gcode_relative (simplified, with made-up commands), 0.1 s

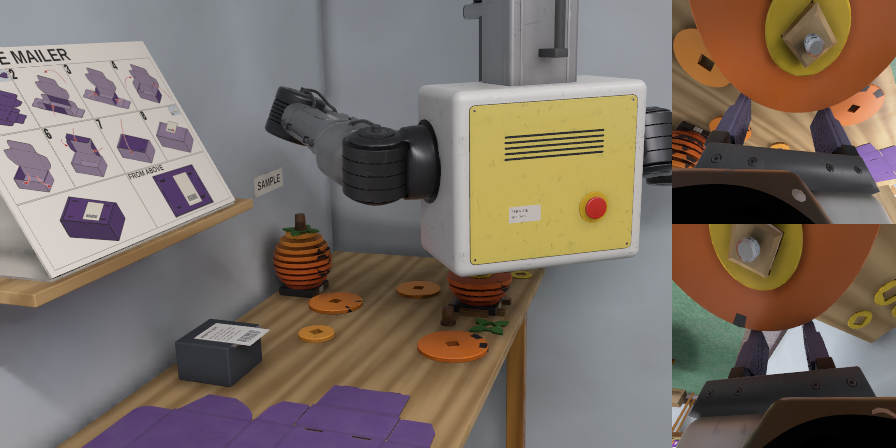R 380 -160 137, 0 -1 -100, 100 2 0, 44. L 376 2 137, 0 1 -100, -100 -3 0, 75. Base. Camera -1103 532 592, 95 -19 -24, -21 -98 -5

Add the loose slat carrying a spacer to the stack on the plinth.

T1 G91 G1 X0.1 Y0.0 Z-13.2 A0.0 B0.0 C0.0 S43.7
T2 G91 G1 X0.1 Y0.0 Z-13.9 A0.0 B0.0 C0.0 S73.9
